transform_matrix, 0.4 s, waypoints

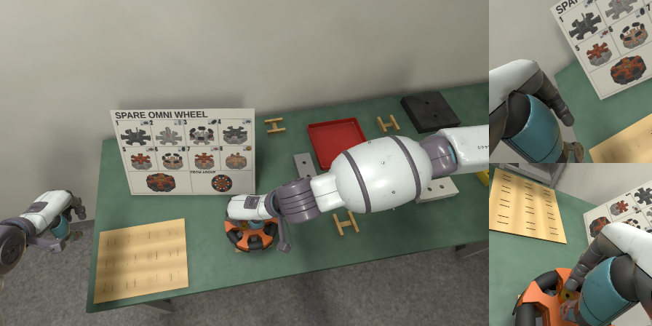R 661 73 885, 2 4 -100, 66 75 4, 5, tips 19 41 153, 25 76 155, 9 55 92. L 781 469 990, 0 0 -100, -97 24 0, 14, tips 21 -34 153, 23 -82 155, 8 -54 93. Base. Camera 396 148 1687, 48 -16 -86, -36 -93 -3
right matrix: -0.749 0.662 0.019 0.661 0.662 0.748 0.035 0.073 0.009 0.039 -0.999 0.885; gripper: 0.005; thumb: 0.019 0.041 0.153; index: 0.025 0.076 0.155; middle: 0.009 0.055 0.092
left matrix: -0.237 -0.972 0.003 0.781 -0.972 0.237 -0.004 0.469 0.003 -0.004 -1.000 0.990; gripper: 0.014; thumb: 0.021 -0.034 0.153; index: 0.023 -0.082 0.155; middle: 0.008 -0.054 0.093
base: 0.000 0.000 0.000

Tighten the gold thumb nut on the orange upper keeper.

right matrix: -0.749 0.662 0.019 0.660 0.662 0.748 0.035 0.073 0.009 0.039 -0.999 0.885; gripper: 0.013; thumb: 0.022 0.035 0.153; index: 0.023 0.082 0.155
left index: 0.023 -0.082 0.154
